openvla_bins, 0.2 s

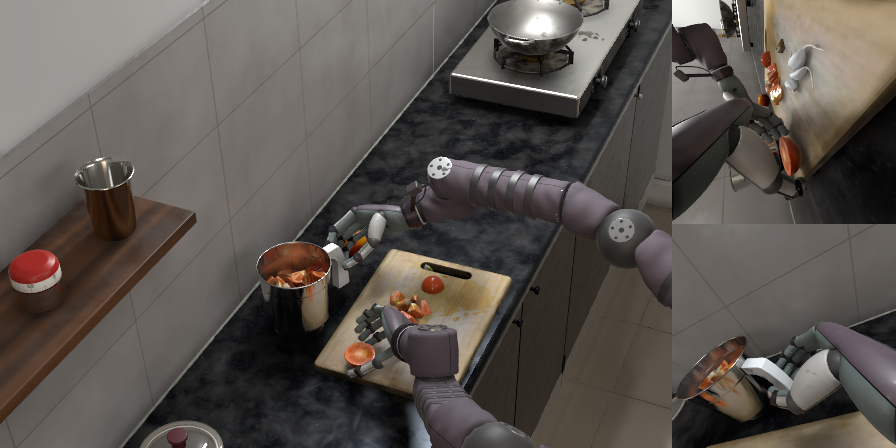R 7 64 2062, -61 77 -19, -69 -40 60, 24, tips 15 20 140, 21 61 140, 4 58 141, -12 58 136, -27 60 121. L 45 232 1926, -69 39 61, -33 57 -75, 69, tips 15 0 140, 21 -84 140, 4 -84 140, -12 -85 136, -27 -87 121. Camera 1364, -5 -80 -59

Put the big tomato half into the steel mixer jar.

128 128 127 128 128 128 40 128 130 128 128 126 128 128 131 128 128 126 128 128 125 128 128 128 128 128 128 128 155 128 128 128 128 128 128 128 128 128 128 128 128 128 128 128
